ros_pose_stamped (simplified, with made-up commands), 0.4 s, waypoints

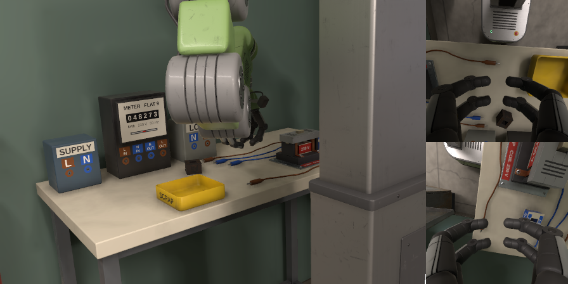R 341 -471 948, 0 -1 -100, 97 23 0, 23, tips 18 -21 130, 18 18 130, -18 18 130, -18 -18 130. L 349 -60 950, 1 1 -100, -4 100 1, 22, tips 18 21 130, 18 -18 130, -18 -18 130, -18 18 130. Base. Camera -495 592 1218, 81 -54 -23, -57 -82 -6
right_pose: {position: {x: 0.3412, y: -0.4710, z: 0.9481}, orientation: {x: 0.619, y: 0.786, z: -0.002, w: 0.004}}
right_gripper: {position: 0.0229}
right_thumb: {thumb_x: 0.0184, thumb_y: -0.0207, thumb_z: 0.1304}
right_index: {index_x: 0.0184, index_y: 0.0182, index_z: 0.1298}
right_middle: {middle_x: -0.0184, middle_y: 0.0181, middle_z: 0.1302}
right_ring: {ring_x: -0.0184, ring_y: -0.0182, ring_z: 0.1298}
left_pose: {position: {x: 0.3488, y: -0.0601, z: 0.9503}, orientation: {x: -0.020, y: 1.000, z: 0.003, w: 0.003}}
left_gripper: {position: 0.0221}
left_thumb: {thumb_x: 0.0184, thumb_y: 0.0205, thumb_z: 0.1304}
left_index: {index_x: 0.0184, index_y: -0.0176, index_z: 0.1299}
left_middle: {middle_x: -0.0184, middle_y: -0.0176, middle_z: 0.1299}
left_ring: {ring_x: -0.0184, ring_y: 0.0176, ring_z: 0.1299}
base: {forward: 0.0000, left: 0.0000, turn_left: 0.000}

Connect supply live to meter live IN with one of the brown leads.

right_pose: {position: {x: 0.3139, y: -0.4910, z: 0.9232}, orientation: {x: 0.694, y: 0.720, z: -0.002, w: 0.004}}
right_gripper: {position: 0.0234}
right_thumb: {thumb_x: 0.0184, thumb_y: -0.0194, thumb_z: 0.1306}
right_index: {index_x: 0.0184, index_y: 0.0197, index_z: 0.1302}
right_middle: {middle_x: -0.0184, middle_y: 0.0188, middle_z: 0.1309}
right_ring: {ring_x: -0.0184, ring_y: -0.0197, ring_z: 0.1302}
left_pose: {position: {x: 0.3313, y: -0.0886, z: 0.9333}, orientation: {x: -0.359, y: 0.933, z: 0.002, w: 0.002}}
left_gripper: {position: 0.0223}
left_thumb: {thumb_x: 0.0184, thumb_y: 0.0192, thumb_z: 0.1303}
left_index: {index_x: 0.0184, index_y: -0.0195, index_z: 0.1308}
left_middle: {middle_x: -0.0184, middle_y: -0.0195, middle_z: 0.1308}
left_ring: {ring_x: -0.0184, ring_y: 0.0195, ring_z: 0.1308}
base: {forward: 0.0000, left: 0.0001, turn_left: 0.000}
